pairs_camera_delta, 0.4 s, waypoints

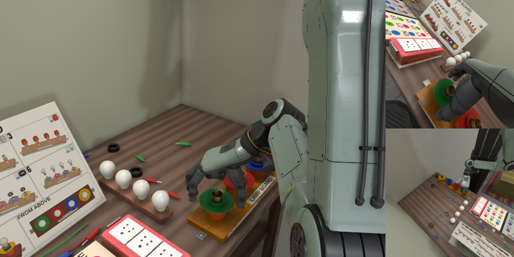R 60 172 777, -3 87 48, -96 -15 22, 100, tips 19 -3 149, 31 115 150, 8 116 150, -13 49 77. Base. Camera 1447, 1 -88 -48

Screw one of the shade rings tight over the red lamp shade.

position x=-3 y=-67 z=-24 rotation rx=+0.1 ry=-0.9 rz=-0.5 grip=-31 thumb thumb_x=+0 thumb_y=+17 thumb_z=+0 index index_x=+0 index_y=-16 index_z=+0 middle middle_x=+0 middle_y=-16 middle_z=+0 ring ring_x=+0 ring_y=-1 ring_z=+2 | base forward=+0 left=+0 turn_left=+0.0
